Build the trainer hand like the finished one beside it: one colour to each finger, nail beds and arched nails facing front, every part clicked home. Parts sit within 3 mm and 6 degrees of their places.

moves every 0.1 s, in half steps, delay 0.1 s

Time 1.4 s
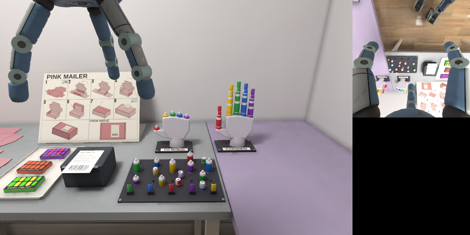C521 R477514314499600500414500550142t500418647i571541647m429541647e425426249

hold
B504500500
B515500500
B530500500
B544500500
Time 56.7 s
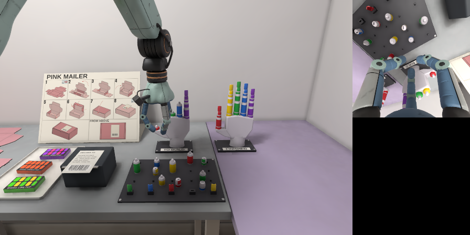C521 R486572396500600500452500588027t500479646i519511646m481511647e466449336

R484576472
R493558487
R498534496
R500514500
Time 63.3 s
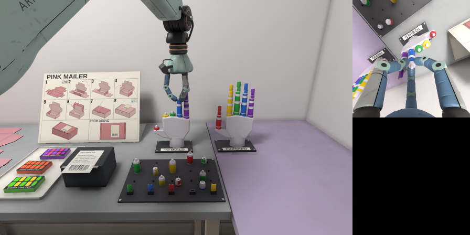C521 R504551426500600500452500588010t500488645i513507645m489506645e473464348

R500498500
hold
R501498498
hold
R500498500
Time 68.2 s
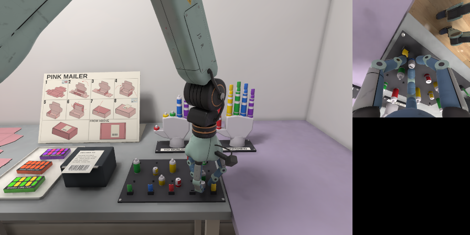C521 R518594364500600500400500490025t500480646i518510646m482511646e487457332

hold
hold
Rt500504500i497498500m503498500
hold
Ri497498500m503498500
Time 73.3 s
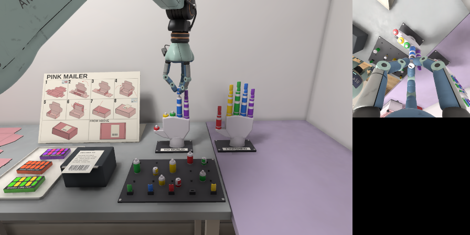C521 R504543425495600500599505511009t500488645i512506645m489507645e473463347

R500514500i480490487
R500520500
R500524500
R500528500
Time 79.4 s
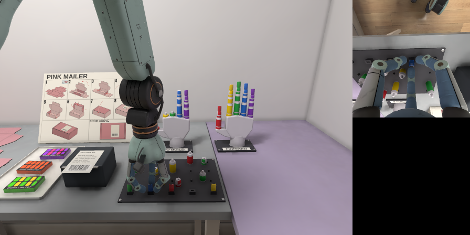C521 R483592359500600500416500554023t500480646i517510647m483509646e470448332

R500504500
R500502500
R500500500
hold
Rt500505500i495497499m504498500
hold
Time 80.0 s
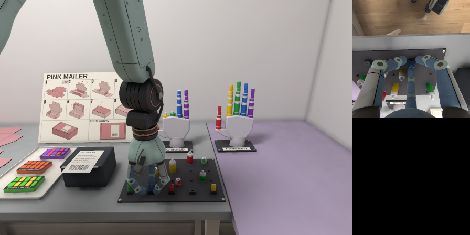C521 R483592359500600500416500554023t500480646i517510647m483509646e471448332

Ri495497500
Rt500505500i496498500m504498500
Ri496498500m504498500
Rt500505500i495497500m504498500
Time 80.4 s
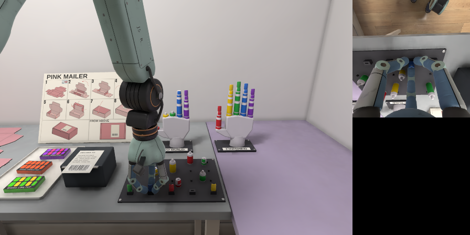C521 R483592359500600500416500554011t500487646i512507647m488507646e471448332

Rt500505500m504498500
Rt500505500i496498500m504498500
Rt500503500i495497500m502499500
Rt500502499i496498498m503498498
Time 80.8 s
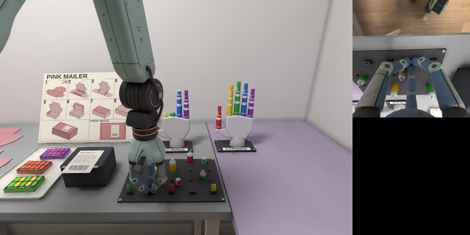C521 R483592359500600500416500554003t500491647i508505647m491506647e470448332

Rt500505497i492496495m507495495
hold
hold
Ri494497496m507496496
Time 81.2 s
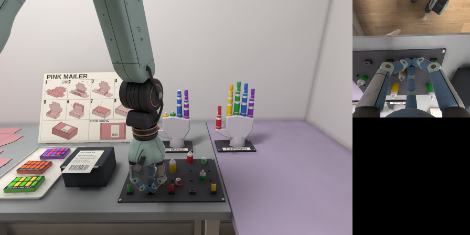C521 R483592359500600500416500554001t500492647i507504647m491505646e471448332

hold
hold
R500484500
R500468503
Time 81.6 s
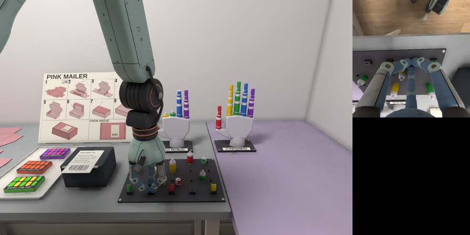C521 R483592359500600500416500554001t500492646i507504646m491505646e470447331

R505456517
R511448534
R518442555
R523438571
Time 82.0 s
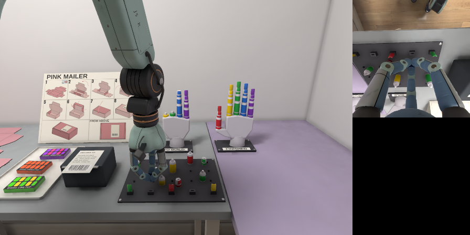C521 R485582364500600500416500554001t500492646i507504646m492505646e467442326

R525436578500498500500
R523436577
R525434578
R525436578
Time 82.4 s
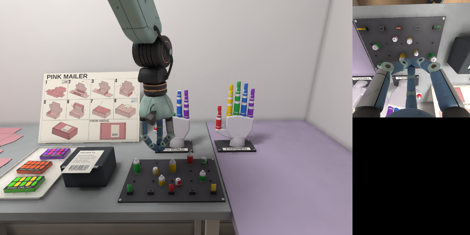C521 R490568381500600500415500553001t500492646i507504646m492505646e466442326

R525436578
R526438577
R526438577
R523436577
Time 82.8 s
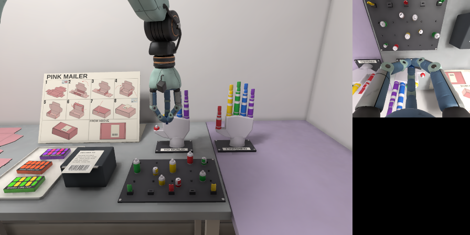C521 R496554398500600500415500553001t500492646i507504646m492505646e467446331

R523436577500498500500
R525438578
R523444571
R520452565
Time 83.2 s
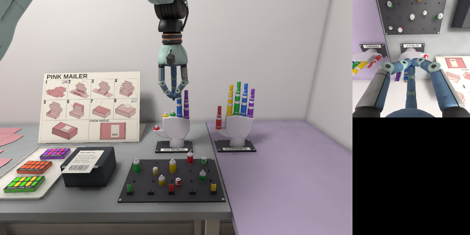C521 R501540415500600499415500552001t500492646i507504646m492505646e470453339

R516470548
R511486531
R505496517
hold
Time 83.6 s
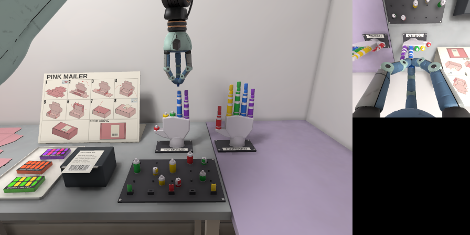C521 R504534424500600500415500552001t500492646i507504646m492505646e471459345

hold
hold
hold
R500510500500496500500t500507496i490496495m510494495
R500520500500494500500t500508495i490495494m510494494
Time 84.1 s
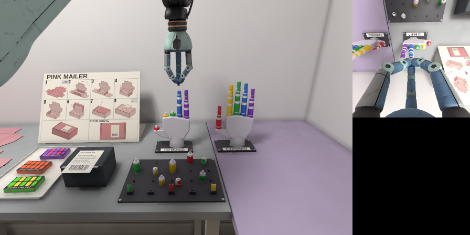C521 R504534424500600500415500552001t500492646i507504646m492505646e471459345

R500520500m511494494
R500514500i490495494
R500510500t500507496
R500508500
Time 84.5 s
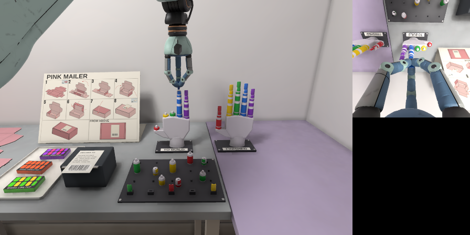C521 R504538424500600500413500550001t500493646i507504646m492505646e472460345

R500508500
R500508500
hold
hold
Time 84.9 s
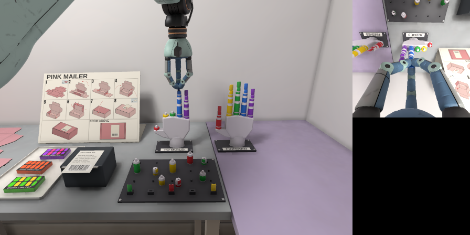C521 R504539424500600500413500550000t500493646i507504646m492505646e472460345

R500510500t500508496i488495494m512493493
R500516500i487494493m513492492
R500518500
R502516501t500509495
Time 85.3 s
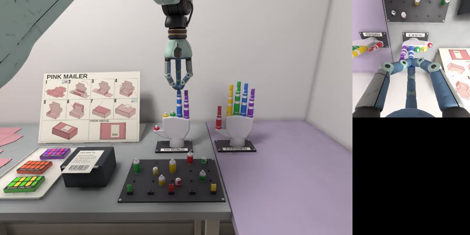C521 R504541424500600500413500550000t500493646i507504646m492505646e472460345

R500512500
hold
hold
R500506500
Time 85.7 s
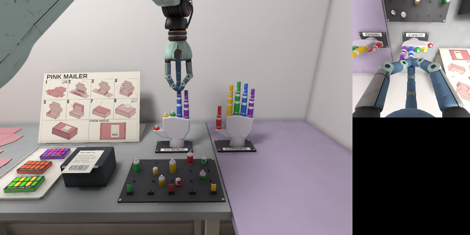C521 R504541424500600500413500550000t500493645i506504646m492505646e472460345

R500504500
R500502500
R500500500
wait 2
R500500500t500504498i493497496m507496496
Rt500501500i499500500m501500500
Rt500498500i502501500m498501500
Rt500496500i504502500m497502500
Rt500489500i510506500m491505500
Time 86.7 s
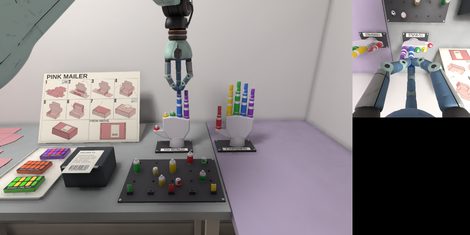C521 R504541424500600500413500550005t500490646i508504646m490506646e472460345

Rt500486500i513508500m487507500
Rt500489500i510506500m491505500
Rt500495500i505503500m496502500
hold
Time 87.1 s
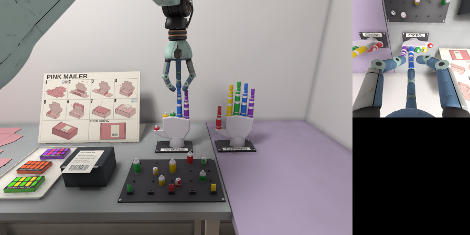C521 R504541424500600500413500550030t500477646i520511646m480512646e472460345

hold
R500494500
R500482500
R500472500
R500464500
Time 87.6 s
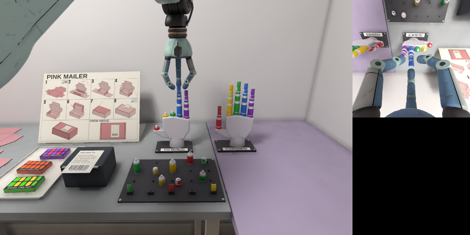C521 R504537424500600500413500550030t500477646i520511646m480511646e471460345

R500466487
R499474466500504500500
R502496443500510500500
R504526427500516500500
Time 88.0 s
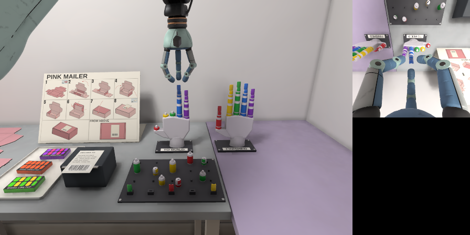C521 R504533417500600500415500553030t500477646i520511646m480511646e470453339

R509558433500522500500
R514584450500526500500
R516596464500526500500
R518600468500528500500
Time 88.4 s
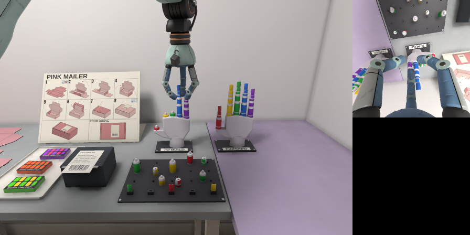C521 R506549406500600501426500567030t500477646i520511646m480511646e471450334

R518600471500528500500
R518602471500526500500
R517598472500522500500
R514588476500518500500
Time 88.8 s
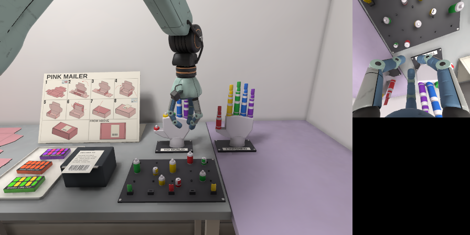C521 R510571399500600500440500580030t500477646i520511646m480511646e476455338

R510572480500512500500
R507552488
R503532492
hold
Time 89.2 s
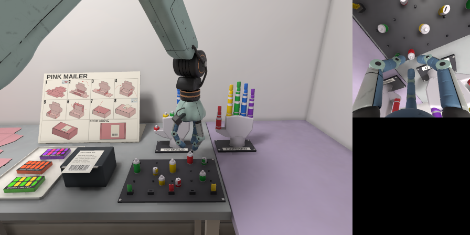C521 R512583396500600500445500583030t500477646i520511646m480511646e480460341

R500502500
hold
hold
hold
R500514500
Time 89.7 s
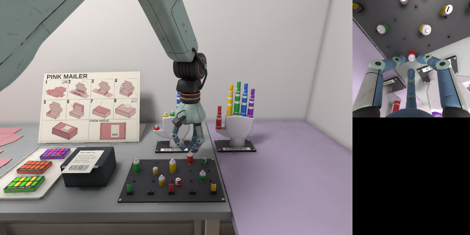C521 R512583396500600500445500583030t500477646i520511646m480511646e480460341

R499528502
R499532502
R500528500
R500520500
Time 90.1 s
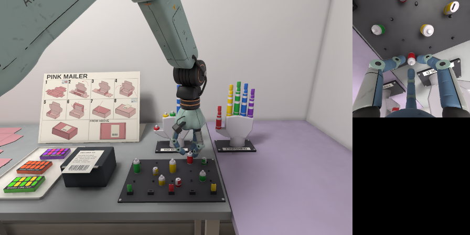C521 R512589396500600500445500583030t500477646i520511646m480511646e481464344

R500512500
hold
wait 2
Rt500504500i496498500m504498500
hold
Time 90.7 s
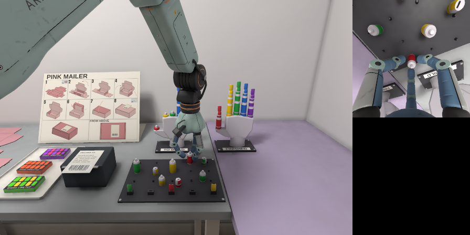C521 R512590396500600500445500583029t500477646i520511646m480511646e481465344

Rt500504500i496498500
Rt500504500i496498500m504498500
Rt500504500i496498500m504498500
Rt500504500i496498500m504498500
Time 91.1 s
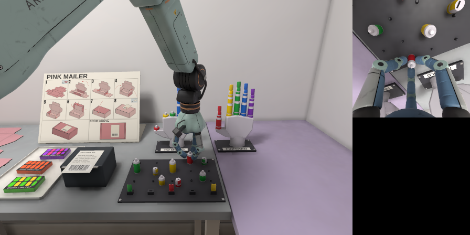C521 R512590396500600500445500583019t500483646i515509647m485509646e481465344

Rt500504500i498499500m502499500
Rt500502499i497498498m503498498
Rt500504498i492495496m508496496
Rt500507496i488493493m512493493
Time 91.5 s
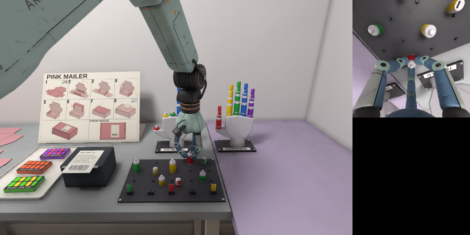C521 R512590396500600500445500583016t500484646i514508647m486508646e481465344

R500492500i489494494m511494494
R500478500
R489464504
R473456512
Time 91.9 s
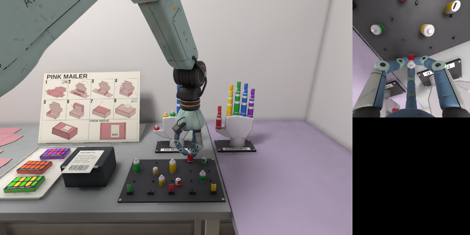C521 R511586397500600500445500583014t500485646i513507646m487508646e480462343

R453450524m510494495
R437448535
R426446539
R422444541
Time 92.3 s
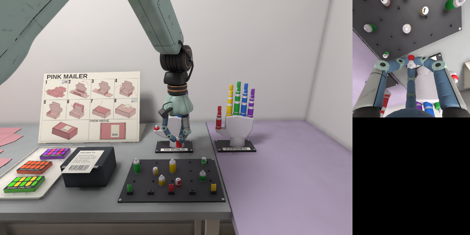C521 R498575403500600500445500583014t500485646i513507646m486508646e472456342

R426448546
R430452554
R445464564
R469478572
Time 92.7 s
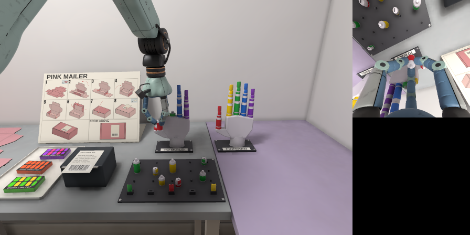C521 R484565415500600500445500583014t500485646i513507646m486508646e464455344

R489496565
R498510547
R500512526
hold
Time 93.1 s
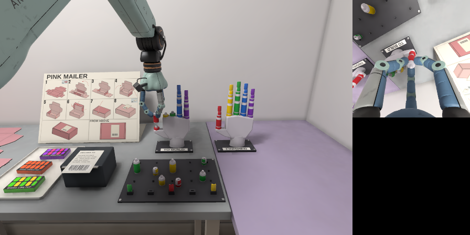C521 R482565425500600500445500583014t500485646i513507646m486508646e464463350

hold
hold
hold
hold
R500508500t500513493i483492490m517490490
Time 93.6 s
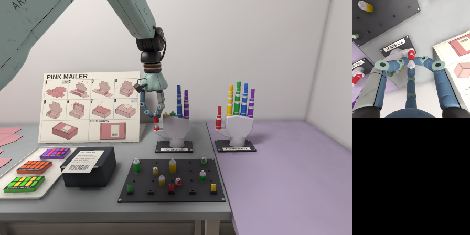C521 R482565426500600500445500583014t500485646i513507646m486508646e464463350

R500514500t500520488i474487482m526486482
R500516500t500521487i473486480m527485480
R500514500
R500514500i474485481
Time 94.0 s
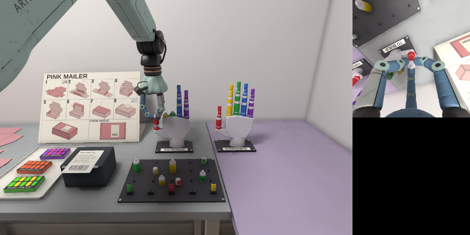C521 R482568426500600500445500583013t500486645i512507646m487508646e464464351

R500514500
R500518500
R501524498
R501530498
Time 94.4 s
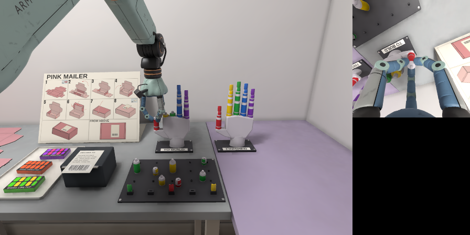C521 R482570426500600501445499583012t500487644i512507645m487508645e464465352

R498532499
R500528500
hold
hold
R501516498
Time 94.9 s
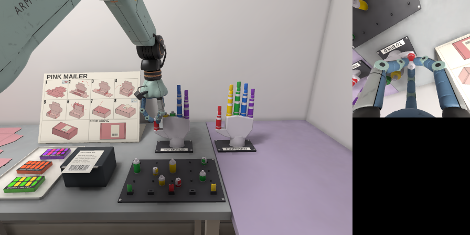C521 R482571426500600501445499583012t500486644i512507645m487507645e465465352

R501508498
R500502500
R500498500
R501498498
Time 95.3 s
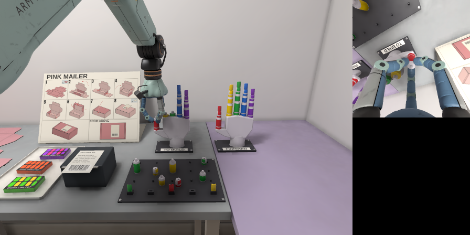C521 R482571426500600500445500583012t500486644i512507645m487508645e464465352

R501498498
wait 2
Rt500510495i486492492m514492492
Rt500499500i499500500m501500500
Rt500498500i502501500m498501500
Rt500497500i503501500m497501500
R500500500
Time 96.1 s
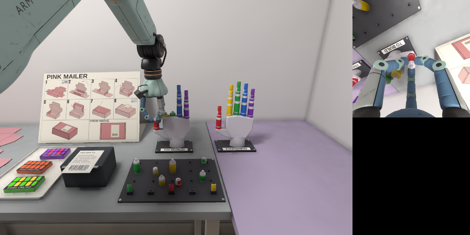C521 R482570425500600500445500583019t500483645i515509646m484509646e464465352

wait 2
Rt500498500i502502500m499501500
R500494500t500497501i503502500m498501500
R500482500i503502501m498501501
R500472500t500497502m498501501
R500466500t500498501
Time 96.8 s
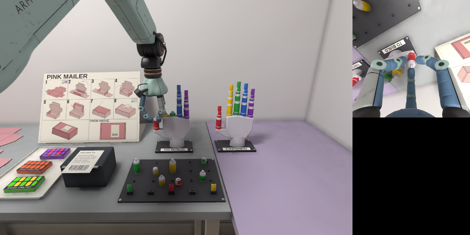C521 R482568426500600500445500583025t500480646i518510646m482510646e464463351

R498466486
R498472463500498500500
R504488434500492500500
R512508410500488500500
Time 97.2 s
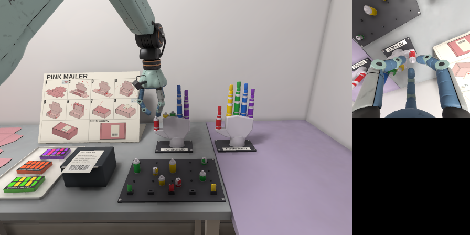C521 R482562420500600501443499582027t500478647i519511647m481511647e464456344

R523528403497484500500
R531540405497480500500
R536548409498480499500
R539550408500478500500
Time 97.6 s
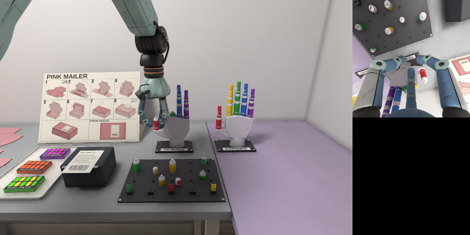C521 R487568400500600500433500574027t500478647i519511647m481511647e466449336

R541550410500478500500
R542552411498480499500
R540552414498484499500
R536546422498488499500
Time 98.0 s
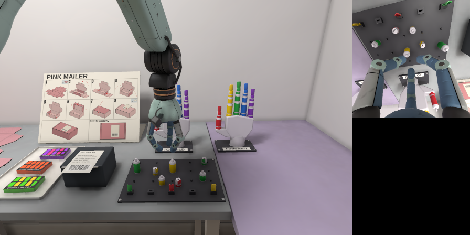C521 R496579380500600501422499563027t500478647i519511647m481511647e472448332

R530542437498490499500
R518536458
R510524477
hold
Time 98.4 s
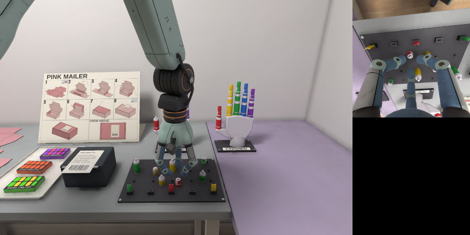C521 R501588368500600500419500558027t500478647i519511647m481511647e477450331

hold
hold
R500500500
hold
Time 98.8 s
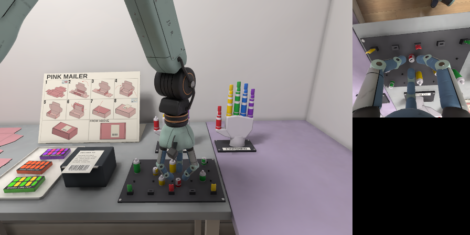C521 R502588368500600500419500559027t500478647i519511647m481511647e477450332

hold
R500512500
R500524500
R499526502
R499520502
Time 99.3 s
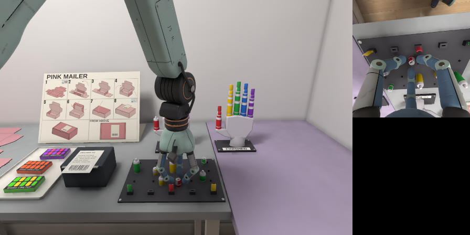C521 R502592368500600500419500559027t500478647i519511647m481511647e478452334

R498516499
R501510498
hold
R500500500
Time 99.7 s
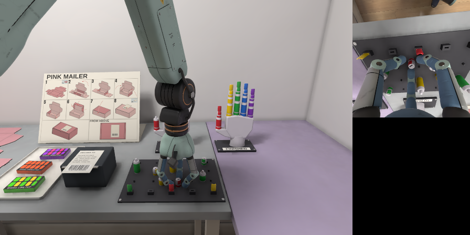C521 R502594368500600500419500559027t500478647i519511647m481511647e479454335

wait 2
Rt500505500i495498500m504498500
hold
Rt500505500i495497500m505498500
Rt500505500i495497500m505498500
